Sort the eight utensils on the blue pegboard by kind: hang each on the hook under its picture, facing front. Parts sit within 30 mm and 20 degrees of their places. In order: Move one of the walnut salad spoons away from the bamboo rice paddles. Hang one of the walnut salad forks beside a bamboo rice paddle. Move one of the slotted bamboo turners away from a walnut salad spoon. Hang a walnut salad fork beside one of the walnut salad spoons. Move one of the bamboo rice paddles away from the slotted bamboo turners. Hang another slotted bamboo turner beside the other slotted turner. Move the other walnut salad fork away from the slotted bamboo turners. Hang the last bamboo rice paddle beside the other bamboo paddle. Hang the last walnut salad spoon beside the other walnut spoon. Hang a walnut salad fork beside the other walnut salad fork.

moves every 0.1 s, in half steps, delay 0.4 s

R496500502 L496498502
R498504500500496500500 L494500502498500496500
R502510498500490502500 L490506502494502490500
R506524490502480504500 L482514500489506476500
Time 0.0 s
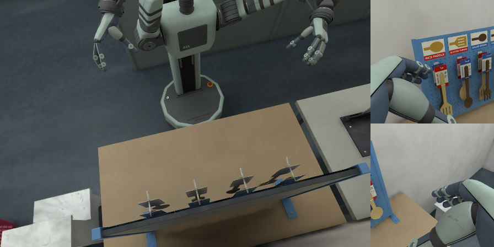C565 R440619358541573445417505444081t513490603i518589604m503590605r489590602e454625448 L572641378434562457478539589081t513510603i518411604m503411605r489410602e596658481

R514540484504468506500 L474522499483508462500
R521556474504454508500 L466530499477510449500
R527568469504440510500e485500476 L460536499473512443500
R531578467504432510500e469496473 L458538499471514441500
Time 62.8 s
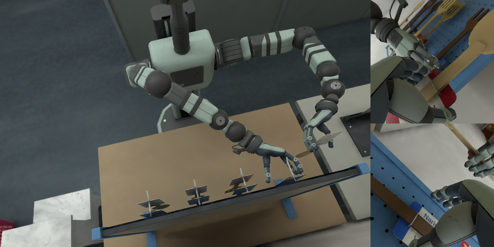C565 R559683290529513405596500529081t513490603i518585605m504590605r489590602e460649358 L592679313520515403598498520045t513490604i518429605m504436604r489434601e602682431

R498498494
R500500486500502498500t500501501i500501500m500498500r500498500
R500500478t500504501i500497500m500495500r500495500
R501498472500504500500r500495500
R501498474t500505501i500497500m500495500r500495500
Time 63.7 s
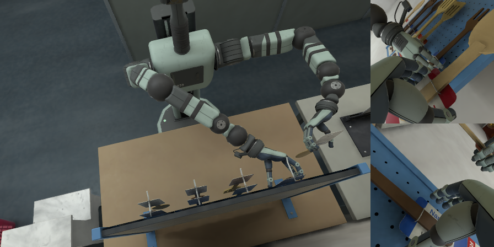C565 R560683285527513405596499528079t512492604i518582606m504586605r489586602e462652356 L592679313520514403598498520045t513490604i518429605m504436604r489434601e602682431

Rt500502500i500497500m500495500r500495500
Rt500502499i500497500m500495500r500495500
Rt500503500i500497500m500495500r500495500 Lt498486498m501502500r500503500
Rt500503500i500497500m500495500r500495500
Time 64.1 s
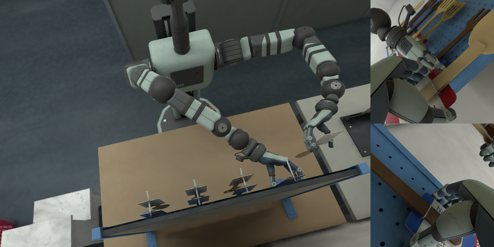C565 R560683283527514405596500527070t513496605i518578606m504580605r490580602e463654355 L592679313520515403598498520045t513490604i518429605m504436604r489434601e602682431

Rt500504500i500497500m500495500r500495500
Ri500497500m500495500r500495500
Rt500504500i500497500m500495500r500495500 Lt500488499
Rt500507500i500496500r500497500
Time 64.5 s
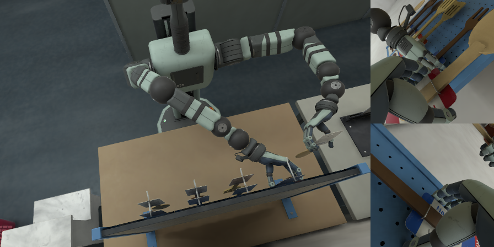C565 R560683283527513405596500527062t513499605i518574606m504574605r490573602e463654355 L592679313520514403598498520045t513490604i518429605m504436604r489434601e602682431

Rt499500500i500501500m499500500r500498500
Rt500505501i500498500m500499500r500499500
Rt500511500i500494499m500498499r500498500
Rt501516499i500491499m500496499
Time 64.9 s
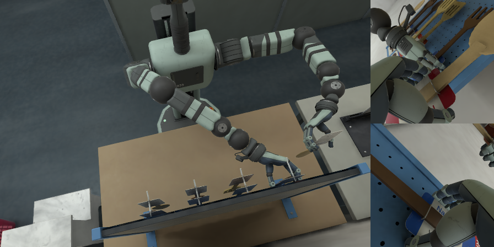C565 R560683283527513405596500527054t513502605i518571606m504567605r490567602e463654355 L592679313520514403598498520044t512489604i518429605m504436604r489434601e602682431

Rr500497500 Lt501487499
Rt500514499i500490500m500495500
Rr500496499
hold
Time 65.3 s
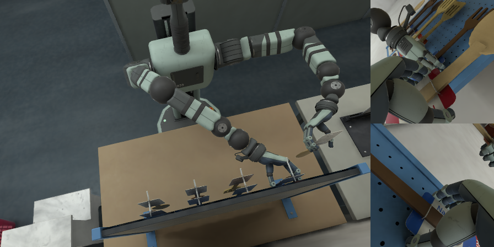C565 R560683283527513405596500527050t513505605i518570605m504565605r490567602e463654355 L592679313520514403598498520044t512489604i518429605m504436604r489434601e602682431

Rm500497499
R496498504
R494498510
R494496518
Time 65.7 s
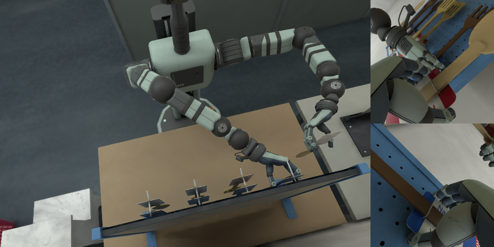C565 R560683283527513405596500527046t513508604i518569605m503563605r489566602e463654355 L592679313520514403598498520044t513489604i518429605m504436604r489434601e602682431

R491496530
R489498540e488482508
R485498544
R485496544
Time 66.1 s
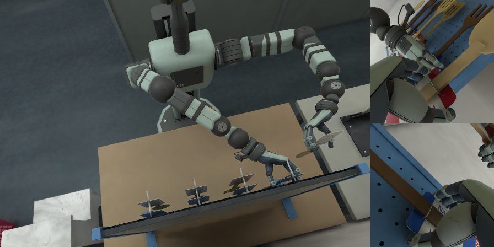C565 R560683284527513405596500527046t513507604i518569605m503562605r489565601e463653355 L592679313520514403598498520044t513489604i518429605m504436604r489434601e602682431

R487490538
R491486534
R489482534
R487482538 L496498502
